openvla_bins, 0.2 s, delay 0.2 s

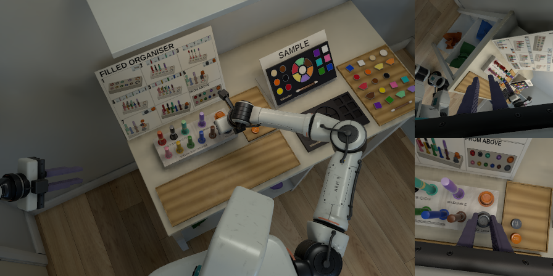R 71 -45 1337, -13 11 99, 90 -41 17, 28. L -376 107 1065, 53 -7 85, 7 -99 -13, 23. Base. Camera 1284, -1 -38 -92

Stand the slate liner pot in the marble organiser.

128 128 129 128 128 128 86 128 128 128 128 128 128 45 128 128 128
